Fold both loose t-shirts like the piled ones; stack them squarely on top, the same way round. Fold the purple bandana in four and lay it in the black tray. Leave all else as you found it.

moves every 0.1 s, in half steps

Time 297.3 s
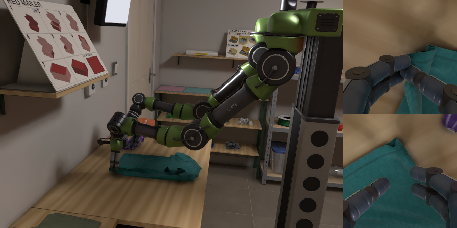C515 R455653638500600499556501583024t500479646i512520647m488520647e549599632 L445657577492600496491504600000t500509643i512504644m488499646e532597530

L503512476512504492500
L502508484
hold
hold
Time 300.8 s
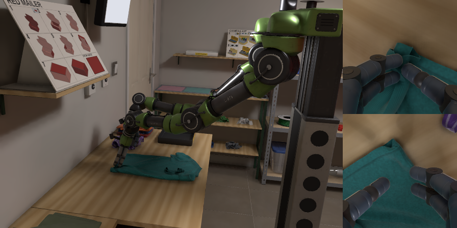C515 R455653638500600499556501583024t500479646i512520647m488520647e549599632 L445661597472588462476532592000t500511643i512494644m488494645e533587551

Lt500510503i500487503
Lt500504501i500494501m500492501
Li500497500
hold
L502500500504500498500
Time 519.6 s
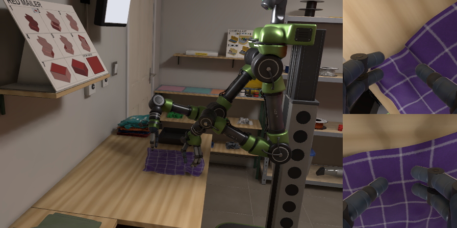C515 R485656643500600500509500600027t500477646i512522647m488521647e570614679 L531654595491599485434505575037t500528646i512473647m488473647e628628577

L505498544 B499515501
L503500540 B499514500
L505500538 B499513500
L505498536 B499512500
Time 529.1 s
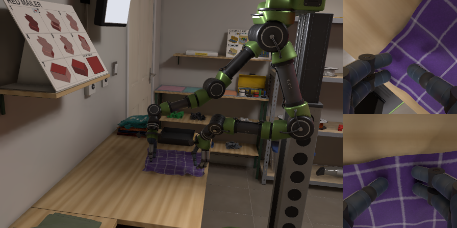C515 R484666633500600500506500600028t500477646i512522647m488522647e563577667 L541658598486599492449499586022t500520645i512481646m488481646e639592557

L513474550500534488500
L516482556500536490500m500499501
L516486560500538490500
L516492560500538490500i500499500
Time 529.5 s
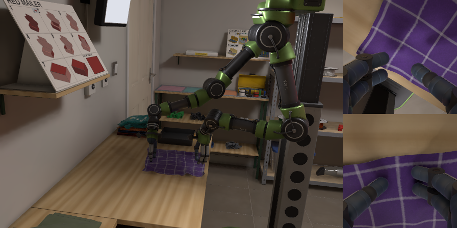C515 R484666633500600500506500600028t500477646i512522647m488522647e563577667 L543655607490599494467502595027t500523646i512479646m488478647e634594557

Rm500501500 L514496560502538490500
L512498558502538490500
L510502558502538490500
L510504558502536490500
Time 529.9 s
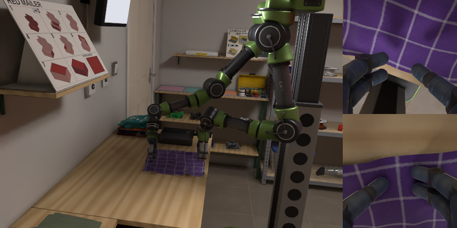C515 R484666633500600500506500600028t500477646i512522647m488522647e563577667 L545655616494600497488502599027t500523646i512478647m488478647e627596557

L508508558504536490500
L509508554504532490500
L507510544504528492500
L507508536502522494500
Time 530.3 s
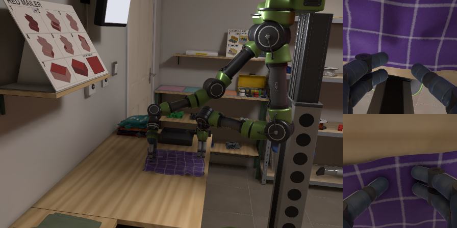C515 R484666633500600500506500600028t500477646i512522647m488522647e563577667 L546657624498600499505501600027t500523646i512478647m488478647e620598560

L505506524502516496500
Ri500500501
hold
hold
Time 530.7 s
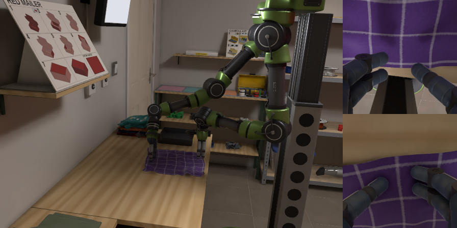C515 R484666633500600500506500600028t500477646i512522647m488522647e563577667 L547657626500600500510500599027t500523646i512478647m488478647e617598561

Ri500501500
Rm500499500
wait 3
L502504500
L502508500500498500500
L502514500
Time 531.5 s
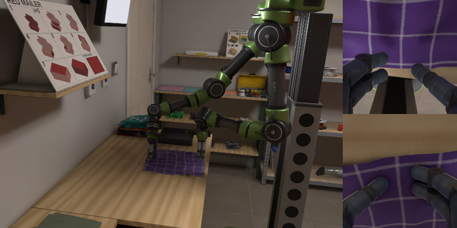C515 R484666633500600500506500600028t500477646i512522646m488522647e563577667 L547658626500600500510500599027t500523646i512478647m488478647e617598561

Rt500499500 L500520500
L500526500500496500500
L500528498
L500528498500496500500
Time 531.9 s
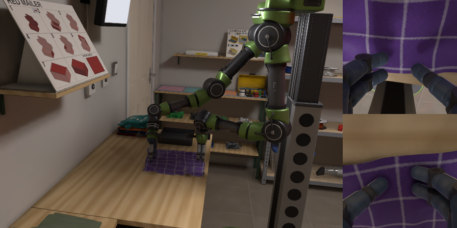C515 R484666633500600500506500600028t500477645i512522646m488522646e563577667 L547662626500600500508500600027t500523646i512478647m488478647e617598561

L502526498500496500500
Ri500501501 L502522500
Rm500501500 L502516500
hold
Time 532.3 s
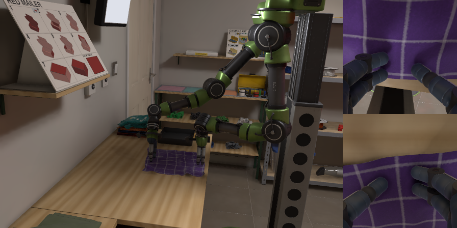C515 R484666633500600500506500600028t500477645i512522647m488522646e563577667 L547665626500600500507500600027t500523646i512478647m488478647e617598562

Rt500500499 L500504500
Rt500501500
hold
Rt500500501
Rm500500501
hold
L502502500
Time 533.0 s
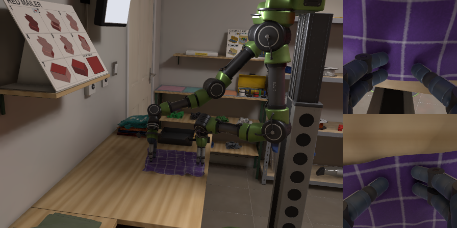C515 R484666633500600500506500600027t500477646i512522647m488522647e563577667 L547666626500600500507500600027t500523646i512478647m488478647e617598562

L502504500
Rm500500499 L502506500
L502508500
R504506500 L502508500
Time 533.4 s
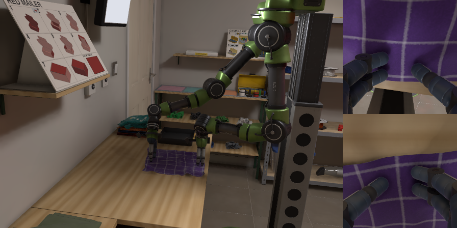C515 R484666633500600500506500600027t500477646i512522647m488522646e563577667 L547666626500600500507500600027t500523646i512478646m488478646e617598562

hold
Rt500499500m500500501
hold
Lt500501500
Rt500499500
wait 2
Rt500505500i500495500m500495500 Lt500495500i500504500m500504500
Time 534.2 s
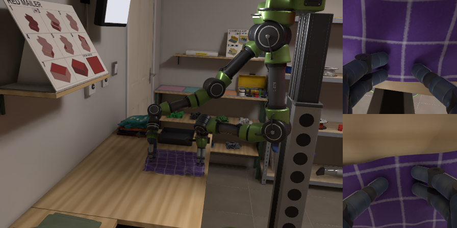C515 R484666633500600500506500600028t500477645i512522647m488522647e563577667 L547666626500600500507500600027t500523645i512478646m488478646e617598562

R504504502 L502506502
Rt500505500i500495500m500495500 L502504500i500504500m500504500
Rt500505500i500495500m500495500 Lt500495500i500504500m500504500
R504504500t500505500i500495500m500495500 Lt500495500i500504500m500504500
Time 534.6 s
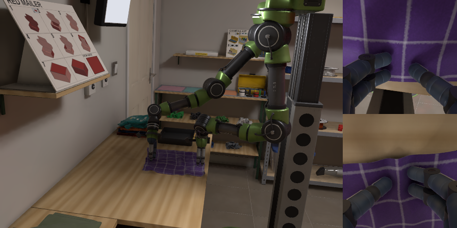C515 R484666633500600500506500600017t500483645i512517646m488516647e563577667 L547666626500600500507500600019t500519645i512482646m488483646e617598562

Rt500505500i500495500m500495500 L502504498t500495500i500504500
R504506500t500505500i500495500m500495500 Lt500495500i500504500m500504500
Rt500504500i500495500m500495500 L502506498t500495500i500504500m500504500
Rt500504500i500496500m500495500 Lt500495500i500504500m500504500
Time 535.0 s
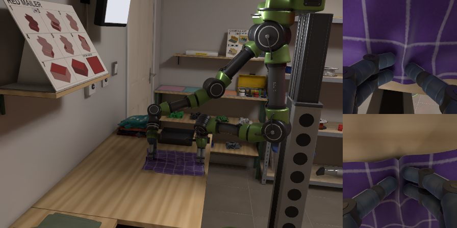C515 R483666633500600500506500600005t500489645i512511646m488510646e563577667 L547666626500600500507500600011t500514646i512487646m488486646e617598562

Rt500504500i500496500m500496500 Lt500495500i500504500m500504500
Rt500504500i500496500m500496500 Lt500494500i500504500m500504500
Rt500504500i500496500m500496500 Lt500494500i500504500m500504500
Rt500504500i500496500m500496500 L502504498t500494500i500504500m500504500
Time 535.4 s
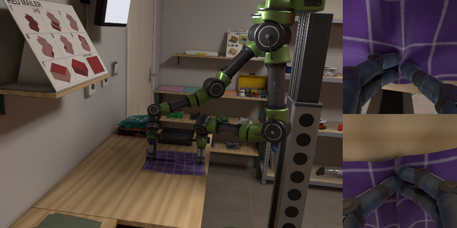C515 R483666633500600499506501600000t500492645i512507646m488506647e562577667 L547666626500600501507499600001t500509646i512491646m488490646e617598562

Rt500499500i500495500m500495500 Lt500494500i500505500m500505500
Ri500495500m500494500 L502506498t500494499i500505500m500505500
Ri500494500 Lt500498499i500506500m500505500
R504506500t500506498i500497498m500497498 Li500502499m500507499
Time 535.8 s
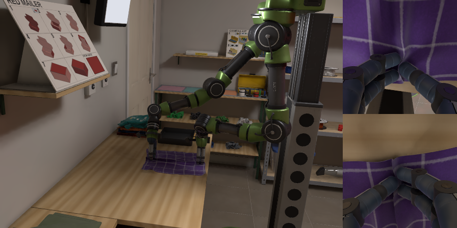C515 R483666633500600500506501600000t500490646i512505647m488503647e562577667 L547666627500600500507500600000t500507647i512492648m488492647e617598562

Rt500515494i500491495m500491495 L502506496m500507499
R504504500t500523488i500485491m500485491 Lt500488495i500508496m500507496
Rt500523487i500483491m500483491 Lt500480490i500515493m500512493
R504504502 Lt500474485i500520490m500517490
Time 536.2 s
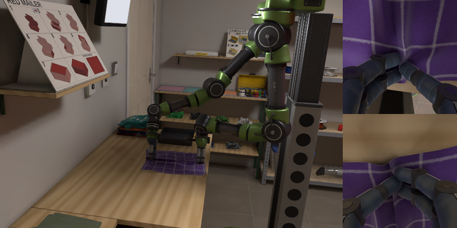C515 R483666633500600499506501600000t500492645i512504646m488503646e563577667 L547666626500600500507500600000t500508646i512493647m488495647e617598562

L502504498
R504506500
Lt500475486
Rt500522488 L502506498
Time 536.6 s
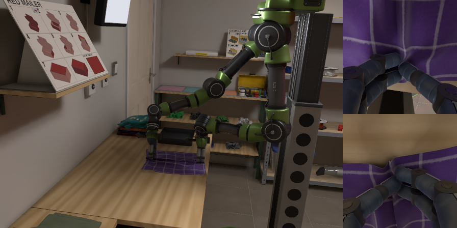C515 R483667633500600499506501600000t500492645i512504646m488503646e562577667 L547666626500600500507500600000t500508646i512493647m488496646e617598562

R504504502
hold
hold
hold
R504506502 L502504500
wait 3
R504502500 L502500498
R504496500 L502496498
R504488500 L500488498
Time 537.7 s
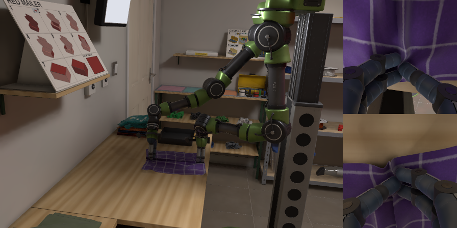C515 R484666633500600500506500600000t500492645i512504646m488503646e563577667 L547666626500600500507500600000t500507646i512493647m488496646e617598562

R502480500 L500480498
R500470500502500500500 L500472500m500516492
R500464500 L500468500
R500460500 L500464500
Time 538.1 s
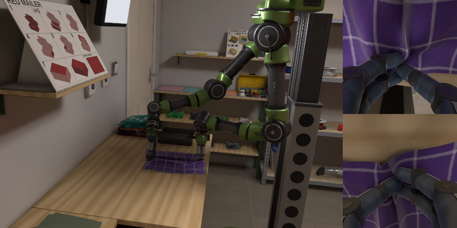C515 R483662633500600500506500600000t500492645i512504646m488503646e564579667 L546662626500600500507500600000t500504645i512494647m488499645e617598561

R500460500 L498464500
R500464500 L498464500
R500468500500502500500 L498468500
R500474500 L500474500
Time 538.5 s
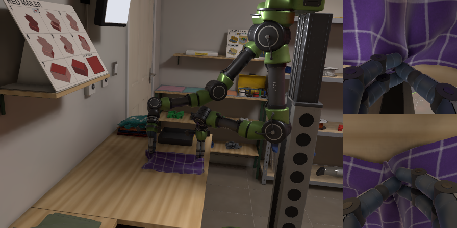C515 R483657633500600500506500600000t500492645i512504646m488503646e566580667 L546656626500600500507500600000t500504645i512494647m488499645e617598562

R500480500 L500480500
R500486500
hold
hold
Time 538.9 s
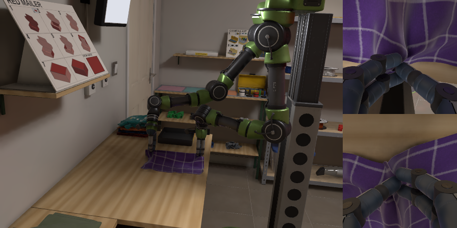C515 R483655633500600500506500600000t500492645i512504646m488503646e567580667 L546655626500600500507500600000t500504645i512494647m488499645e617598562

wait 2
R502494500 L502494500
R500486500 L500488500
R500478500 L500478500
R498470500 L498470498
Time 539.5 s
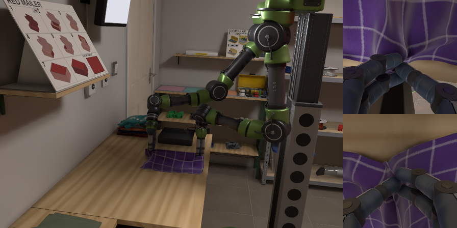C515 R482653633500600500506500600000t500492645i512504646m488503646e567581667 L545653626500600500507500600000t500504645i512494647m488499645e617598562

R498462498 L496462498
R494454498500502500500 L496456496
R494450496 L494452494
R492450496 L492452492500502500500
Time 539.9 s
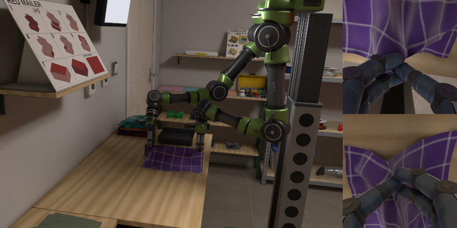C515 R482647632500600500507500600000t500492645i512504646m488503646e567581667 L545647625500600500507500600000t500504645i512494647m488499645e617599562

R490450494500502500500 L490450490
R490450494500502500500 L490452490
R488450492500504500500 L490452486498502500500
R488452490500504500500 L488454484498504500500
